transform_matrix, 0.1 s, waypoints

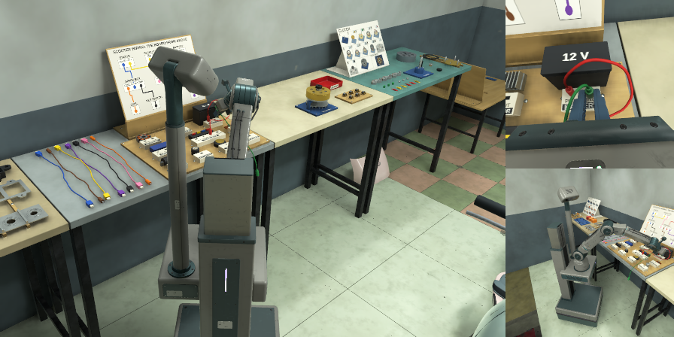R 769 84 920, 53 47 -71, 67 -74 1, 12. Base. Camera -1247 -33 1808, 86 -2 -50, 0 -100 4
matrix: 0.522 0.671 0.526 0.769 0.479 -0.741 0.470 0.084 0.706 0.006 -0.708 0.920; gripper: 0.012
base: 0.000 0.000 0.000

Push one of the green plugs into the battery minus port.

matrix: 0.521 0.669 0.530 0.778 0.477 -0.743 0.469 0.092 0.708 0.009 -0.706 0.919; gripper: 0.000
